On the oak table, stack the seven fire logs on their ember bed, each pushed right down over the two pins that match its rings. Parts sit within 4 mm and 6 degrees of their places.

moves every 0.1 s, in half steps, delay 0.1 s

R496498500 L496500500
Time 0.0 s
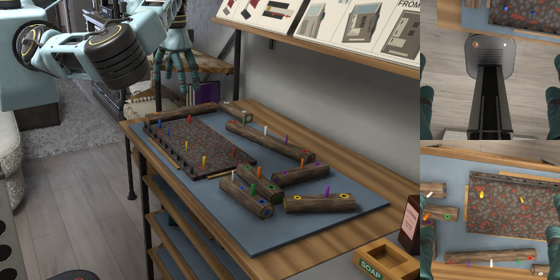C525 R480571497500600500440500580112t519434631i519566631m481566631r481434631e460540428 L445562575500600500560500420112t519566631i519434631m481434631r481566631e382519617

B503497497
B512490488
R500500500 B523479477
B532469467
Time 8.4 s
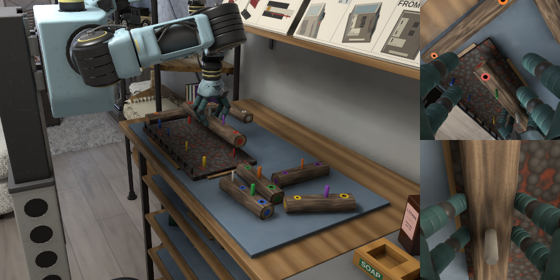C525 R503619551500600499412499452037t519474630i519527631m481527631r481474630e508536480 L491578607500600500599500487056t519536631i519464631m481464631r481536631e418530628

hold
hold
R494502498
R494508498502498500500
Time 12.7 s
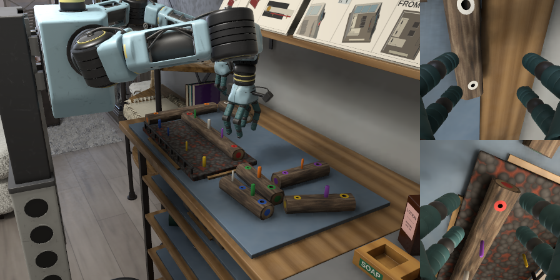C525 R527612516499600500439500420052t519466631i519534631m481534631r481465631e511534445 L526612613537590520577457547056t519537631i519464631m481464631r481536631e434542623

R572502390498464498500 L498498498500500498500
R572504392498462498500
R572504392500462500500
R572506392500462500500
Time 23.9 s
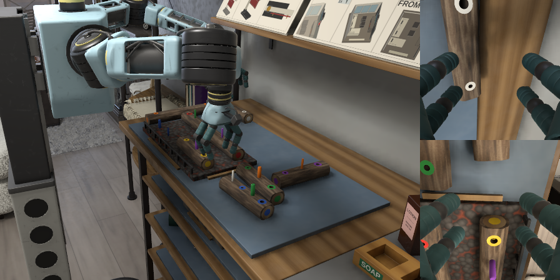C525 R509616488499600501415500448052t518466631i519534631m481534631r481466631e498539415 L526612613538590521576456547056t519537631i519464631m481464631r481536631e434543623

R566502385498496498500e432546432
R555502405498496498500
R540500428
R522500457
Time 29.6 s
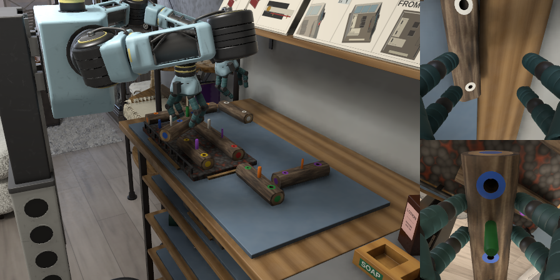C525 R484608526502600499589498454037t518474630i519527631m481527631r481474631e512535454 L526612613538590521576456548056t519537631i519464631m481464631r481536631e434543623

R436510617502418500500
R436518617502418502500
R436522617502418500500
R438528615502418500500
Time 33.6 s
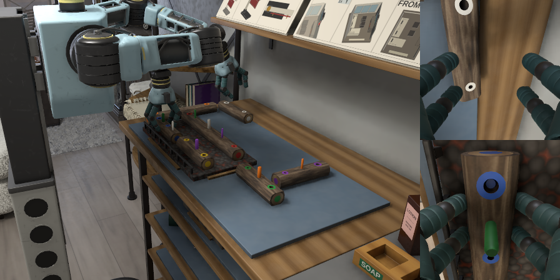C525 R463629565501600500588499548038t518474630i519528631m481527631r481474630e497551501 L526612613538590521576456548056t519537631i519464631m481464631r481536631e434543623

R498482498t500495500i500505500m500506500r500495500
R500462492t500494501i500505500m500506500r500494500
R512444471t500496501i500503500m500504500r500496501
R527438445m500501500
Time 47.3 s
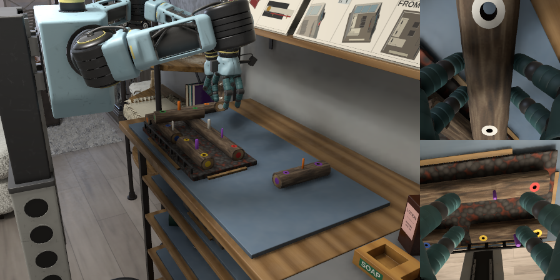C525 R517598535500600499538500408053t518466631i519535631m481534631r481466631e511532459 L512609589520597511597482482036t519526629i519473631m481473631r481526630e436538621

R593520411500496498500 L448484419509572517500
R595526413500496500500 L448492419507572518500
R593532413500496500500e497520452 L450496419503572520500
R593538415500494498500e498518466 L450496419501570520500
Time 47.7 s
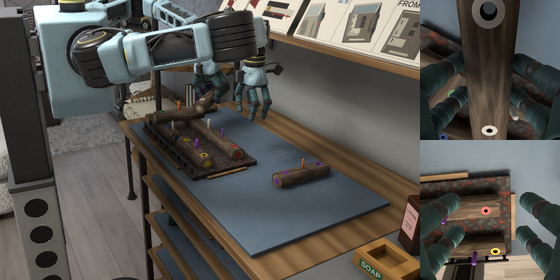C525 R534601519500600500541500409053t518466631i519535631m481534631r481466631e511535447 L503606575516598509581492441036t519526629i519473631m481473631r481526630e438535619

R591542417 L450498419501572520500
R588544419500496498500 L448502419499570520500
R586544421500496498500 L452506423497568518500
R582544424500496498500 L456510430495562516500
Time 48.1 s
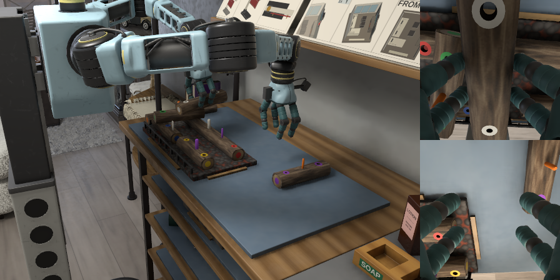C525 R551608505500600500543500410053t518466631i519535631m481534631r481466631e511539441 L494606561508600505549501413036t519526629i519473631m481473631r481526630e442535616

R567536438 L465516446495550512500
R549524455498498498500 L474520463498534508500
R525512475498498498500 L485516481498518504500
hold
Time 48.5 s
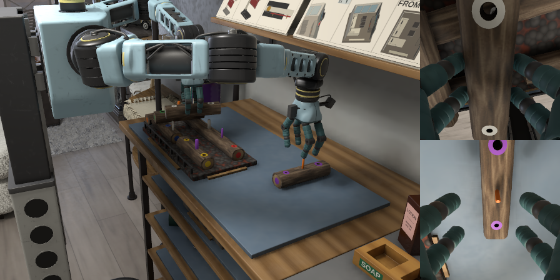C525 R564615493499600500545500411053t518466631i519535631m481534631r481466631e511544439 L488609550501600502518502402036t519526629i519473631m481473631r481526630e447537612

R500500500
L496498502
hold
hold
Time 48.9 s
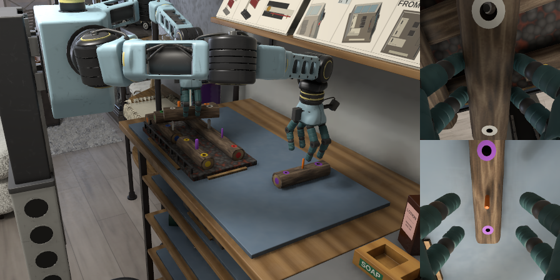C525 R566616491500600500546500411053t518466631i519535631m481534631r481466631e511544440 L487610549500600501515501401036t519526629i519473631m481473631r481526630e447538612

hold
R496498504 L498500502
R494496506 L498500504
hold
hold
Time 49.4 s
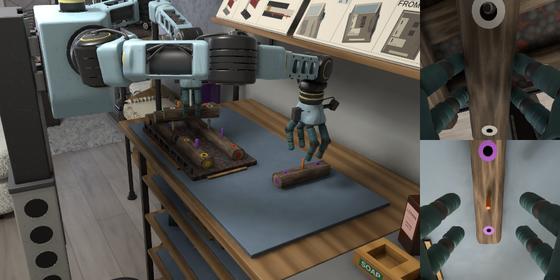C525 R565616492500600499546499411053t518466631i519535631m481534631r481466631e511544440 L487610549500600501515501401036t519526629i519473631m481473631r481526630e447538612

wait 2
L496504504502502502500
L494508504502504502500
L494514504
L496516502
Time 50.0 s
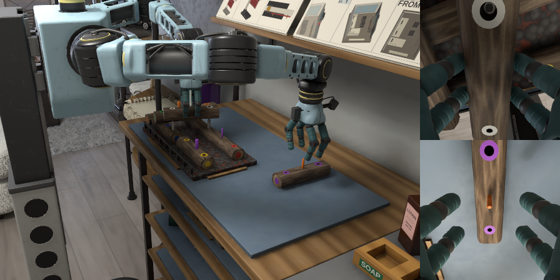C525 R565616492500600499546499411053t518466631i519535631m481534631r481466631e511544440 L487611550499600502514502401036t519526629i519473631m481473631r481526630e447538612

L496518502e502502498
L496518502t500469486i500548469r500454472
L496514500
hold
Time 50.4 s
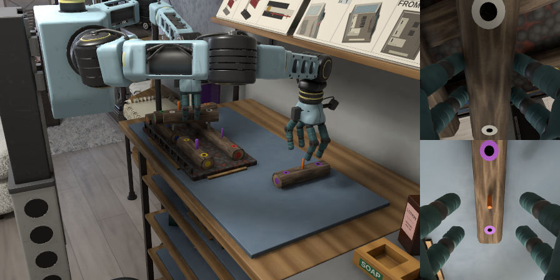C525 R565616492500600499546499411053t518466631i519535631m481534631r481466631e511544440 L487614550499600502513502401036t519526629i519473631m481473631r481526630e448539611

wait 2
L498498502
L498500502
L498510502
L498522502
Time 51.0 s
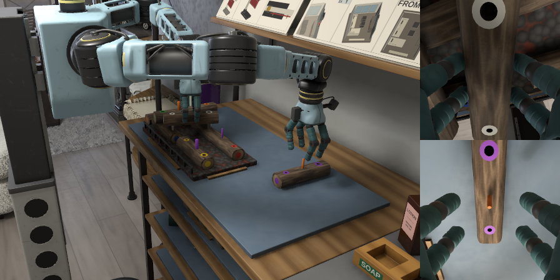C525 R565616492500600499546499411053t518466631i519535631m481534631r481466631e511544440 L487615550499600502513502401036t519526629i519473630m481473631r481526630e448539611

L498530500
L498530500
L496526500
L498520502
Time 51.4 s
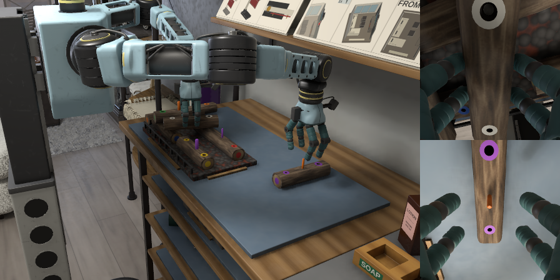C525 R565616492500600499546499411053t518466631i519535631m481534631r481466631e511544440 L487619550499600502513502401036t519526629i519473630m481473630r481526630e449541611

L498512502
L498506502i500548471
L498504502
hold
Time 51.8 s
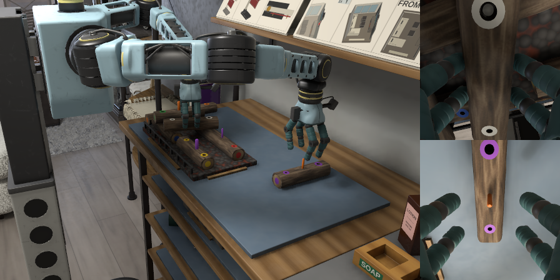C525 R565615492500600500546499411053t518466631i519535631m481534631r481466631e511544440 L487620550499600502513502401036t519526629i519473630m481473630r481526630e449542611

hold
hold
R498516500t500497500i500503500m500503500r500497500 Lt500483495i500528490m500527490r500473490
R498536500 L498502502t500501500i500501500m500501500r500501500
R498560500 Lt500502500i500498500m500498500r500502500
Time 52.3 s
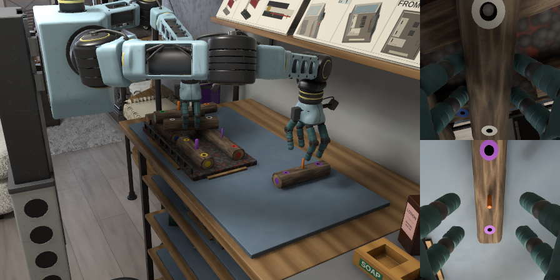C525 R565616492500600500546499411053t518465631i519535631m481535631r481465631e511545440 L487620550499600502513502401037t519526629i519473631m481473631r481526630e448542611

R498572502 Lt500504500i500496500m500496500r500504500
R498570502502502500500 L498500500t500505500i500495500m500495500r500505500
R498556500 Lt500506501i500495500m500495500r500505501
R496532500502500498500 Lt500504501i500497500
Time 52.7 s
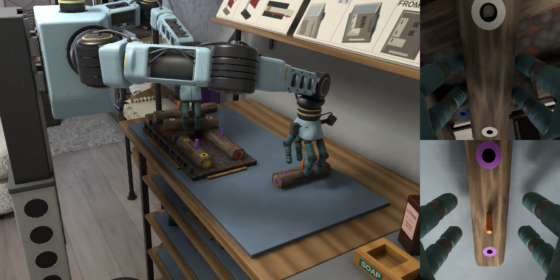C525 R565628492500600499545500411058t518463631i519537631m481537631r481463631e512550442 L487620550499600502513502401045t519530630i519469631m481469631r481530630e449542611

Lt500502501
R496502500
hold
L498500502
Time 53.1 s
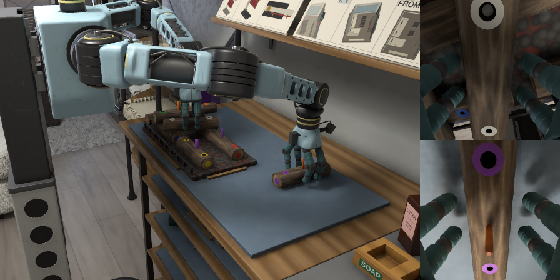C525 R565632492500600500545500411058t518463631i519537631m481537631r481463631e512552442 L487620550499600502513502401052t519534631i519466631m481466631r481534631e449542611

hold
hold
Rt500512500i500488500m500488500r500512500 L496482500
R496500500 L498462506
R496502500t500512500i500488500m500488500r500512500 L504444528500496500500
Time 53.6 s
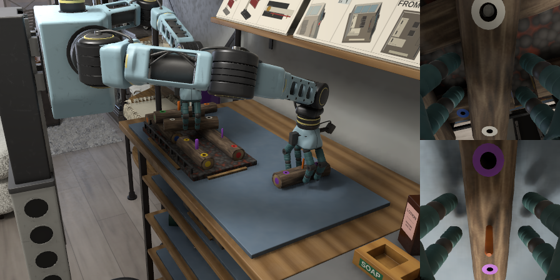C525 R565632492500600500545500411054t518465631i519536631m481535631r481465631e512552442 L487619550499600502513502401052t519534631i519466631m481466631r481534631e448541611

R496500500t500503499i500494499m500494499r500506499 L513440555500492500500
R496482502500504500500t500516494i500474491m500474491r500525491 L521452585500488500500
R490464505500510500500t500528487i500457477m500457477r500542478 L526468606500484500500
R473448515500530500500t500532485i500453472m500453472r500546473 L524482619500482500500
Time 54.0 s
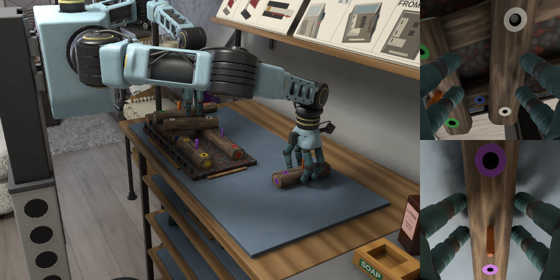C525 R565632492500600500545500411039t518473631i519528631m481528631r481473631e512552442 L489610558499600502517502401052t519534631i519466631m481466631r481534631e443538616

R455446522500552500500i500453472m500453472e497466486 L517486623500480498500
R442450529500570500500t500532485i500452470m500452470r500546471e495464486 L501494622500480498500
R436458531500578502500 L483502621500478498500
R434464531500580502500 L462516614500478500500e422510540
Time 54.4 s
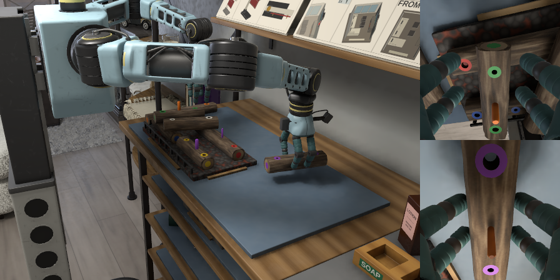C525 R559623495501600501520500402037t518474630i519527631m481527631r481474631e511546439 L493607579499600501529501404052t519534631i519466631m481466631r481534631e432538624

R434466531500582502500 L446524607500478500500
R434466533500582502500 L435534595500478500500
R434468531500580502500 L433536585500480500500
R434470531500580502500 L442532567500482500500
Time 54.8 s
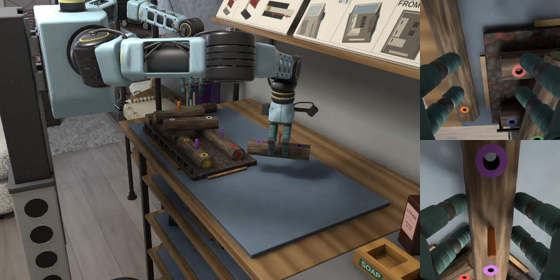C525 R548617501501600500471500404037t518474630i519527631m481527631r481474631e510542437 L485611599500600500541500409052t519534631i519466631m481466631r481534631e417540631

R436474531502580502500 L457524550502488500500
R436476531502580502500e500480508 L475514525
R436478531500580502500e501480514
R436480531500580502500e501480516
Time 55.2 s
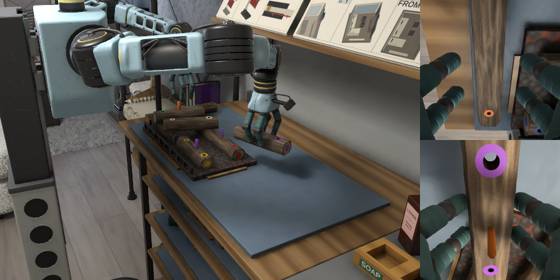C525 R537613507500600501429501430037t518474630i519527631m481527631r481474631e509539437 L476616609500600500549500413052t519534631i519466631m481466631r481534631e406544633

R436482531500582502500e501482516
R436484531500582502500 L498498500500498500500
R436484531500580502500
R436488531500580502500
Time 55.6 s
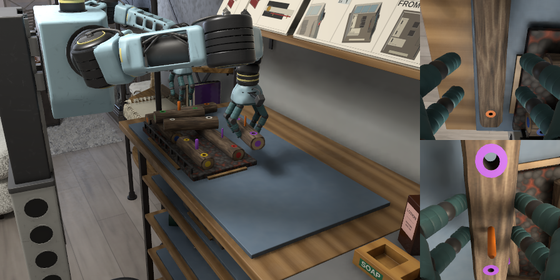C525 R526609512500600500404500472037t518474630i519527631m481527631r481474631e510535439 L476616609500600500549500413052t519534631i519466631m481466631r481534631e406544633

R436490531502580502500
R436492529502580502500
R436490529500580502500
R436492529500578502500e502482536
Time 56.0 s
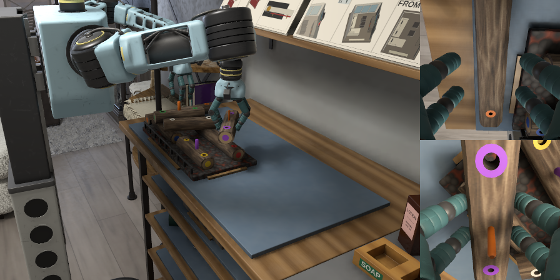C525 R514608518500600501402500521037t518474630i519527631m481527631r481474631e510533443 L476616609500600500550500413052t519534631i519466631m481466631r481534631e405544633

R440496527500574502500e500480536
R453510521500558502500
R469522512500540502500i500452469m500451468r500546471
R484520505
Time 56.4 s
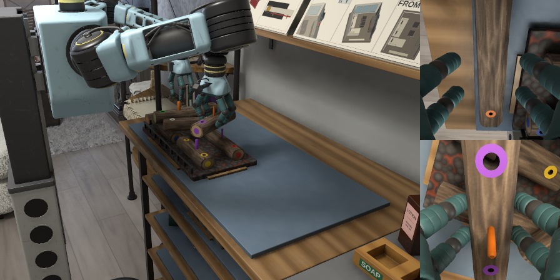C525 R504607523499600500421499561037t518474630i519527631m481527631r481474631e510530449 L476616609500600500550500413052t519534631i519466631m481466631r481534631e406544633

R494510500502508500500
hold
hold
hold
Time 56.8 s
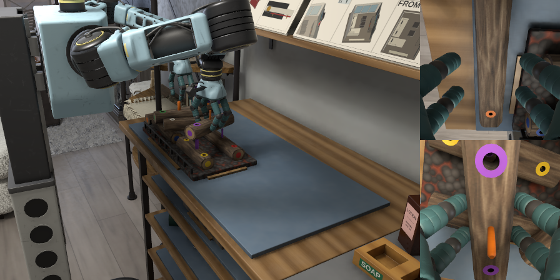C525 R502610524499600501427499568037t518474630i519527631m481527631r481474631e510530451 L476616609500600500550500413052t519534631i519466631m481466631r481534631e405544633

hold
hold
R500500496 L500500496
hold
hold
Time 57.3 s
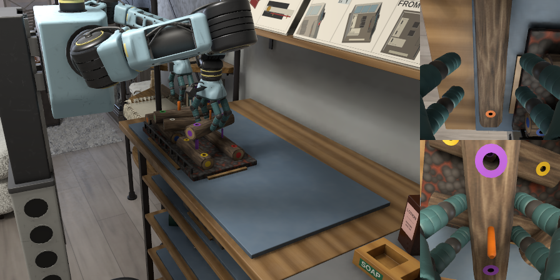C525 R503610524499600501427499568037t518474630i519527631m481527631r481474631e511530451 L476616609500600500550500413052t519534631i519466631m481466631r481534631e406544633

hold
L498498498
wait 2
R496502496
R496506496
R496512496
R496516498
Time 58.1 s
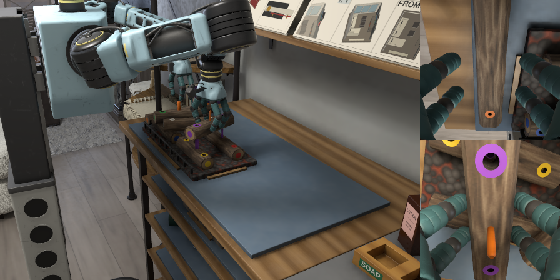C525 R502611523499600501427499568037t518474630i519527631m481527631r481474631e511531451 L476616609500600500550500413052t519534631i519466631m481466631r481534631e406544633

R498520498
R498518498
R498512498
R498506498
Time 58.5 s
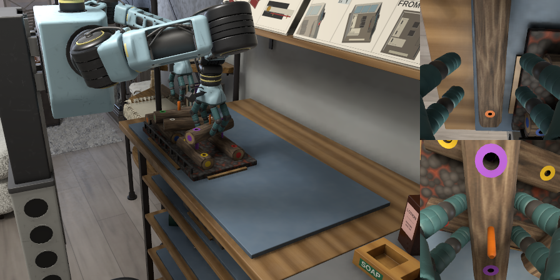C525 R502614523499600501427499568037t518474630i519527631m481527631r481474631e511532451 L476616609500600500550500413052t519534631i519466631m481466631r481534631e406544633

hold
hold
hold
R498510498
R498522498
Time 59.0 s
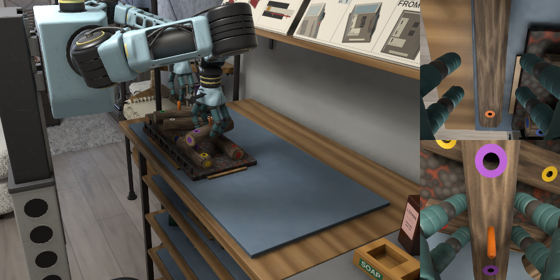C525 R502615523499600501427499568037t518474630i519527631m481527631r481474631e511532452 L476616609500600500550500413052t519534631i519466631m481466631r481534631e406544633

R498532498
R498532498t500531486r500547471
R500528498
R500520498
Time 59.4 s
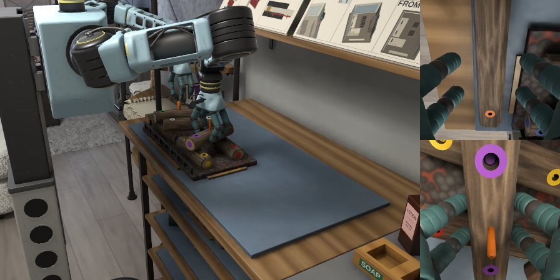C525 R502619523499600501427499568037t518474630i519527631m481527631r481474631e512535453 L476616609500600500550500413052t519534631i519466631m481466631r481534631e406544633

R500512496
R500506496t500532484i500452470m500452469r500547470
R500504496
hold
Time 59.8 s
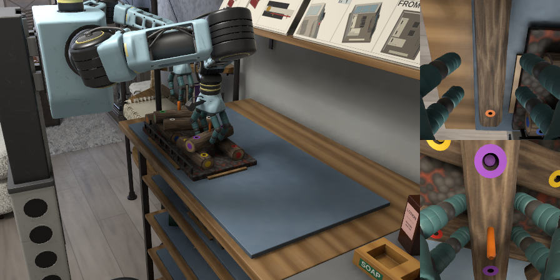C525 R502620523499600501427499568037t518474630i519527631m481527631r481474631e512535453 L476616609500600500550500413052t519534631i519466631m481466631r481534631e406544633

hold
hold
Rt500517494i500472489m500472489r500527489 L498514496t500503500i500497500m500497500r500503500
R500502498t500501500i500501500m500501500r500501500 L500534496
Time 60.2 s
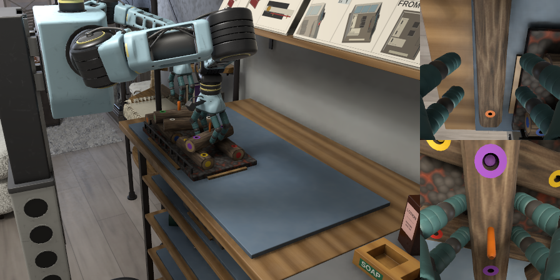C525 R502620523499600501427499568037t518474629i519527631m481527631r481474631e512535453 L476616609500600500550500413052t519534631i519466631m481466631r481534631e406544633

Rt500498500i500502500m500502500r500498500 L500558496
R500500498t500496500i500504500m500504500r500496500 L500570496
Rt500494500i500505500m500505500r500494500 L498568496e520516497
Rt500494501i500505500m500505500r500494500 L498554498e518510497
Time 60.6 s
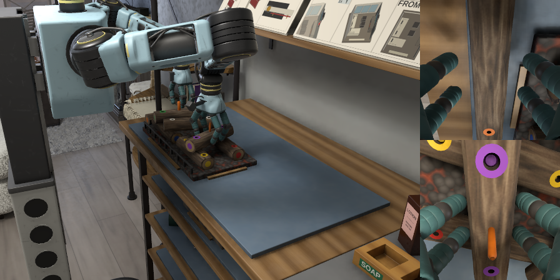C525 R502620523499600501427499568044t518471629i519531631m481531631r481471631e512535453 L477626609499600500550500413057t519537631i519463631m481463631r481537631e408546633

Ri500503500m500503500 L496532498
hold
L498502498
hold
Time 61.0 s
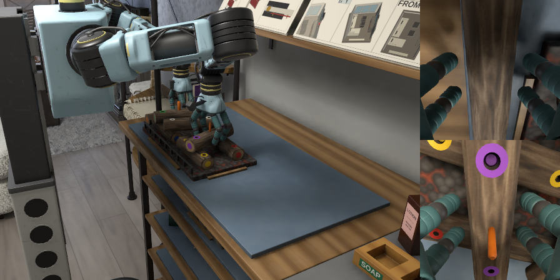C525 R502620523499600501427499568052t518466630i519534631m481534631r481466631e512535453 L476632608500600500550500413057t519537631i519463631m481463631r481537631e410548633

hold
R498482498 Lt500488500i500512500m500512500r500488500
R498460496 L498500498
R503428486 L498502498t500488500i500512500m500512500r500488500
R509408474 L498500498t500497499i500506499m500506499r500493498
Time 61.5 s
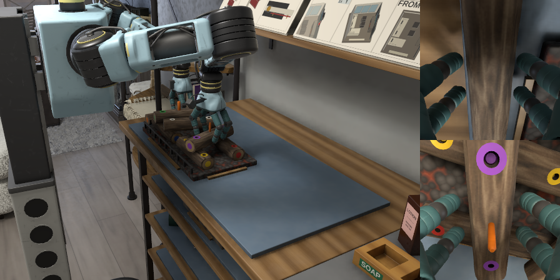C525 R502617523499600501427499568052t518466630i519534631m481534631r481466631e511534452 L476632609500600500550500413042t519529631i519470631m481470631r481530631e410548633

R523402451 L498482498t500484495i500526491m500526491r500474491
R534414430 L498460496t500471487i500544477m500543477r500457477
R543442408 L503424482500490500500t500466483i500550469m500550469r500451469
R550468393498500500500e465508402 L506400464500478500500t500467484m500549470r500452470
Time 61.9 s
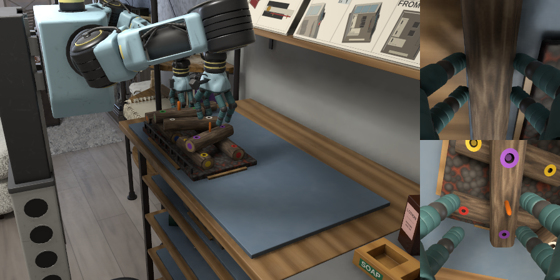C525 R506601516500600502427499568052t518466630i519534631m481534631r481466631e508528441 L476630609500600500550500413037t519526630i519473631m481473631r481526631e409547633

R554492385e461518404 L511390441500460500500
R556504383 L514392423500446502500
R556514385 L519400409500436502500
R552518393496500500500 L521408403500430502500e561452477
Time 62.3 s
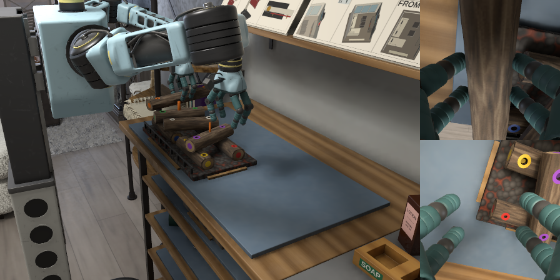C525 R515598498499600502427499568053t518466630i519534631m481534631r481466631e501531422 L478612600500600500566500425036t519525630i519473631m481473631r481526630e410542632

R543518410 L522426395500424502500
R530512433 L520446391500422502500
R516508461 L520470389500420500500
L520486389500420500500
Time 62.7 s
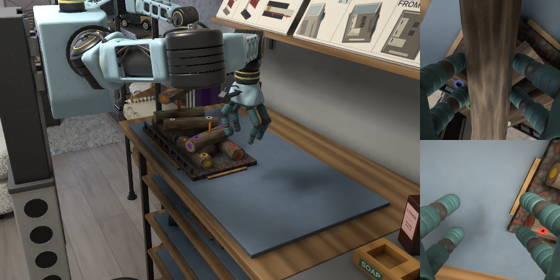C525 R524600481499600501427499568053t518466630i519534631m481534631r481466631e494537411 L482599582499600500592501461036t519525630i519473631m481473631r481526630e422534628

L520496389498418500500
L522500389498420500500e581478438
L520500391498420500500e578478432
L520502397500426500500
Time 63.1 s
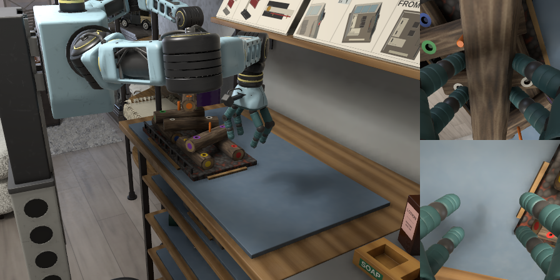C525 R525601479499600500427500568053t518466630i519534631m481534631r481466631e494538410 L486597563499600500600501510036t519525630i519473631m481473631r481526630e436530619

L512514421500442500500
L507526448498464500500
L501524476498482500500
hold
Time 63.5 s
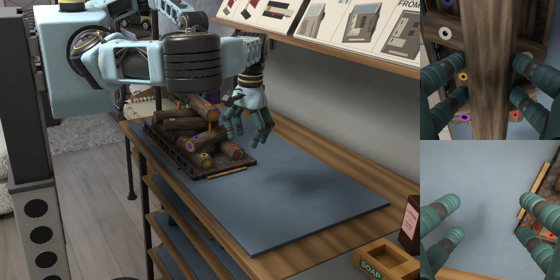C525 R525601479499600500427500568053t518466630i519534631m481534631r481466631e494538410 L489599548498600500589501545036t519525630i519473631m481473631r481526630e447528609

L498502500
hold
hold
hold
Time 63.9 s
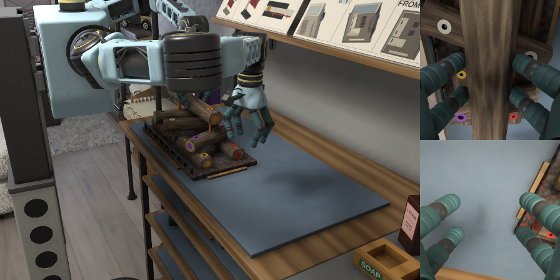C525 R525601479499600500427500568053t518466630i519534631m481534631r481466631e494538410 L490601547498600499588502548036t519525630i519473631m481473631r481526630e448529608

hold
R496498504
L496498504
hold
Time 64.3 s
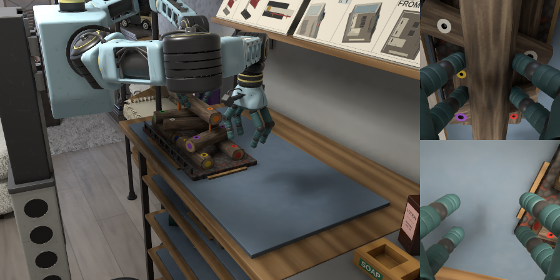C525 R525601479499600500427500568053t518466630i519534631m481534631r481466631e494538410 L490601547498600499588502548036t519525630i519473631m481473631r481526630e448529608

R496498502
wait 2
L498502500498498500500
L498506498496498498500
L498512498
